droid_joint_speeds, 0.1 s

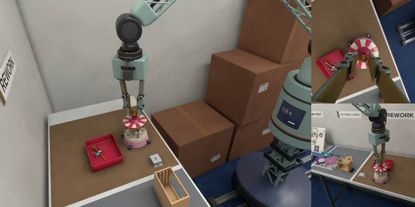R joints 13 49 81 0 50 -70, 917 -197 169, 0 0 -100, -84 54 0, 32. Torso joints 160. Camera 1135 501 668, -35 -76 -54, -91 42 0

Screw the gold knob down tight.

[0.00, -0.02, 0.04, 0.00, -0.07, -1.51, 0.82, 0.000]
